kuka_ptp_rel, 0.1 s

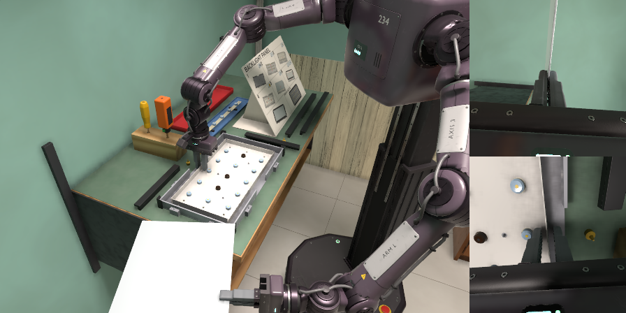R joints 79 22 -114 59 -61 5 83, 567 -191 21, 0 0 -100, 74 -68 0, 15. L joints 36 43 -96 47 59 14 -1, 627 336 68, 94 -34 0, 0 0 100, 1. Torso joints 867. Base. Camera 723 747 755, -23 -77 -59, -96 29 -1

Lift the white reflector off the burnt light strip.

R: GRIP(2.9)
L: GRIP(0.0)
